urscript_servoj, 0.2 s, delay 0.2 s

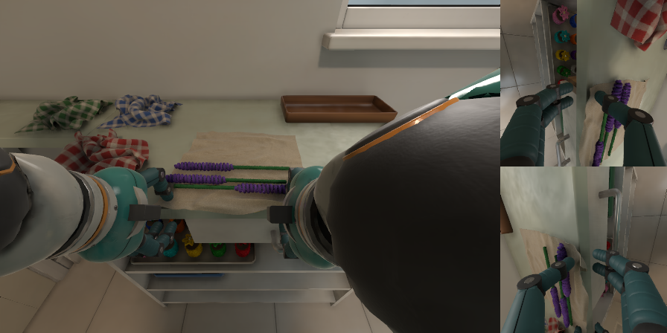R joints 73 35 -98 128 25 -92 -62, 356 -64 810, 58 -1 -81, -81 1 -58, 26, tips 0 -22 145, 12 21 147, -12 21 147. L joints 87 44 -118 132 -158 77 129, 364 135 800, 57 0 -82, 82 -2 57, 31, tips 0 25 145, 12 -23 147, -12 -23 147. Torso joints 487. Base. Head 0 42. Camera 192 0 1050, 74 0 -67, 0 -100 0
servoj([1.2815, 0.6045, -1.7133, 2.2263, 0.4303, -1.6140, -1.0829]) # right
rq_move(203) # right
set_thumb([0.000, -0.022, 0.145]) # right
set_index([0.012, 0.021, 0.147]) # right
set_middle([-0.012, 0.021, 0.147]) # right
servoj([1.5113, 0.7610, -2.0541, 2.3003, -2.7663, 1.3516, 2.2490]) # left
rq_move(192) # left
set_thumb([0.000, 0.025, 0.145]) # left
set_index([0.012, -0.023, 0.147]) # left
set_middle([-0.012, -0.023, 0.147]) # left
set_torso([0.487])
set_base([0.000, 0.000, 0.0000])
set_head([-0.0015, 0.7331])

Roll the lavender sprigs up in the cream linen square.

servoj([1.2858, 0.6079, -1.7091, 2.2228, 0.4358, -1.6085, -1.0878]) # right
rq_move(223) # right
set_thumb([0.000, -0.015, 0.144]) # right
set_index([0.012, 0.016, 0.146]) # right
set_middle([-0.012, 0.014, 0.146]) # right
servoj([1.5115, 0.7627, -2.0520, 2.3100, -2.7646, 1.3593, 2.2500]) # left
rq_move(217) # left
set_thumb([0.000, 0.023, 0.145]) # left
set_index([0.012, -0.020, 0.146]) # left
set_middle([-0.012, -0.020, 0.146]) # left
